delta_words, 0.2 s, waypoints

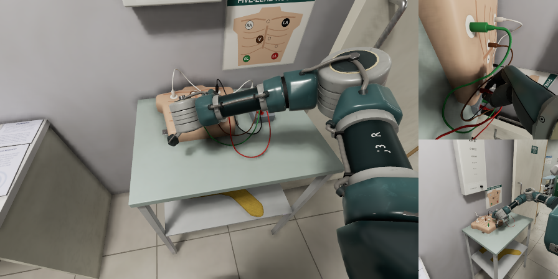R 42 450 487, 73 63 28, -36 0 93, 0, tips 15 38 124, 16 59 126, 7 44 64, -10 42 57, -21 41 51. Base. Head -10 50. Camera 526, 0 77 64, 100 0 0

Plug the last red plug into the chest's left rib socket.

R right 1 down 5 near 2 ccw 1t504533483i506465481m500501499r499501499l500501499 B500500500
